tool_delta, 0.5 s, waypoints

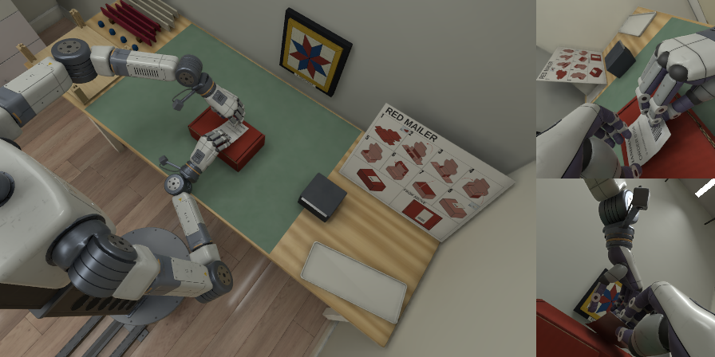R -114 930 549, 59 39 71, 25 -92 30, 0, tips 15 43 123, 21 54 125, 4 53 125, -12 49 121, -27 52 110. L -90 921 612, 13 98 16, -84 3 54, 35, tips 15 -22 125, 21 -72 125, 4 -72 125, -12 -73 122, -28 -75 110. Base. Camera 1837, 5 92 39, 100 -5 0

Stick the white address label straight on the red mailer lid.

R500495500502500500500t502512495i499491497m500496498r500500500l500500500 L508479527500500500499t500499500i500500500m500500500r500500500l500500500 B500500500
